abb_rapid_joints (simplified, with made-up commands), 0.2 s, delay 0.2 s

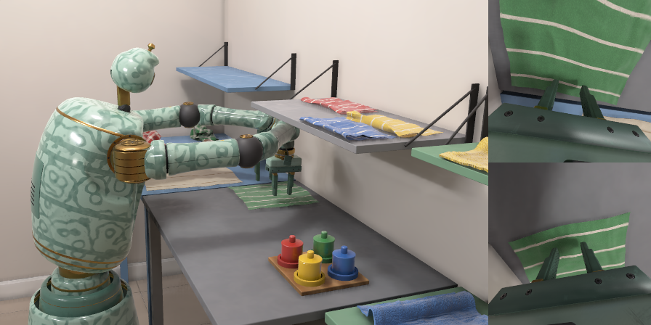R joints 111 11 -90 58 -123 110 107, 663 -79 824, -2 2 -100, -99 10 2, 42. L joints 113 11 -96 55 130 -107 -18, 679 97 824, 0 -1 -100, -100 9 0, 42. Torso joints 144. Base. Camera -147 -1678 1408, 37 89 -26, 92 -38 1
T_ROB_R: MoveAbsJ [110.8,11.3,-90.4,58.3,-122.5,110.3,107.0], v10, fine, tool0;
T_ROB_R: g_MoveTo 41.6;
T_ROB_L: MoveAbsJ [113.1,11.3,-95.6,54.5,130.4,-106.6,-18.4], v10, fine, tool0;
T_ROB_L: g_MoveTo 41.7;
Set_torso [143.7];
Set_base [0.0,0.0,0.0];

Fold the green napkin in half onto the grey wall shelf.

T_ROB_R: MoveAbsJ [110.6,11.3,-90.7,58.6,-123.0,109.8,107.6], v10, fine, tool0;
T_ROB_L: MoveAbsJ [112.7,11.2,-95.6,54.4,129.8,-106.2,-18.6], v10, fine, tool0;
Set_base [0.1,0.1,0.0];
